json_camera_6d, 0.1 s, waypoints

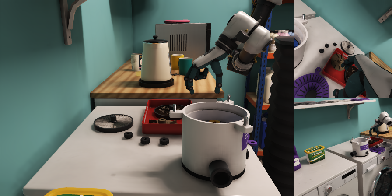R 186 -28 830, 3 96 28, -99 0 10, 64, tips 15 7 124, 23 86 125, 7 87 125, -10 40 66, -21 39 60. Base. Camera 354, -3 -96 -28
{"arm": {"position": [0.186, -0.028, 0.830], "rotation": [-0.097, 0.281, -0.955, -0.995, 0.000, 0.101], "gripper": 0.064, "thumb": [0.015, 0.007, 0.124], "index": [0.023, 0.086, 0.125], "middle": [0.007, 0.087, 0.125], "ring": [-0.010, 0.040, 0.066], "little": [-0.021, 0.039, 0.060]}, "base": [0.000, 0.000, 0.000]}

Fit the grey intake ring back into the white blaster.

{"arm": {"position": [0.199, -0.025, 0.864], "rotation": [-0.158, 0.281, -0.946, -0.987, -0.013, 0.161], "gripper": 0.065, "thumb": [0.015, 0.007, 0.124], "index": [0.023, 0.087, 0.125], "middle": [0.007, 0.087, 0.125], "ring": [-0.010, 0.040, 0.065], "little": [-0.021, 0.039, 0.060]}, "base": [0.001, 0.000, 0.000]}
